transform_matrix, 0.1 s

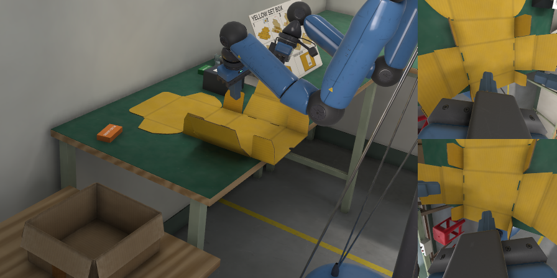R 450 -55 172, 12 37 -92, 29 -90 -32, 0. L 493 103 167, 8 -38 -92, -32 -89 33, 0. Base. Camera -257 1597 870, 43 -78 -46, -85 -52 8
right matrix: 0.949 0.292 0.118 0.450 0.232 -0.901 0.367 -0.055 0.214 -0.321 -0.923 0.172; gripper: 0.000
left matrix: 0.943 -0.323 0.083 0.493 -0.271 -0.885 -0.378 0.103 0.195 0.334 -0.922 0.167; gripper: 0.000
base: 0.000 0.000 0.000

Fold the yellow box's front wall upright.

right matrix: 0.814 0.575 0.081 0.421 0.534 -0.796 0.287 -0.032 0.229 -0.190 -0.955 0.147
left matrix: 0.787 -0.617 0.008 0.522 -0.588 -0.754 -0.294 0.103 0.187 0.227 -0.956 0.136; gripper: 0.038
